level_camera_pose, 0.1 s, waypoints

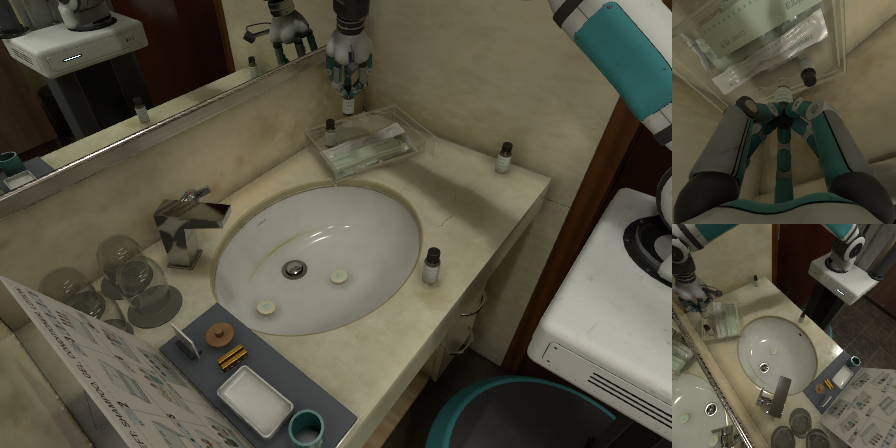R 13 456 981, -4 98 19, -61 -18 77, 16, tips 0 -17 146, 16 -5 147, 9 13 147, -9 13 146, -15 -5 147. Base. Camera 1416, -2 68 74, 100 4 0
R503614495496598519439482577016t500500500i500500500m500500500r500500500l500500500 B500500500

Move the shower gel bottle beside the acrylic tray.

R503617498496598520439482577002t500510494i485505491m491487491r508489493l515505491
